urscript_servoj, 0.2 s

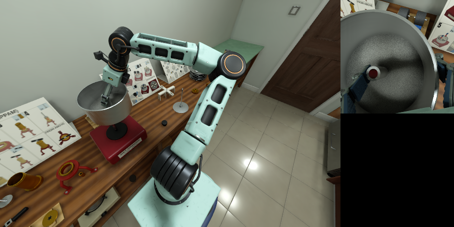R joints 86 65 116 117 120 -69 5, 486 -39 310, 42 28 -86, 58 -81 2, 111. Torso joints 338. Base. Camera -25 78 672, 45 -48 -75, -73 -68 0
servoj([1.4935, 1.1407, 2.0177, 2.0450, 2.1021, -1.1988, 0.0830])
rq_move(49)
set_torso([0.338])
set_base([0.000, 0.000, 0.0000])

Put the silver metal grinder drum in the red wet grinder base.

servoj([1.4415, 1.1413, 2.0210, 2.0345, 2.1320, -1.1982, 0.0659])
rq_move(67)
set_base([0.000, 0.000, -0.0001])
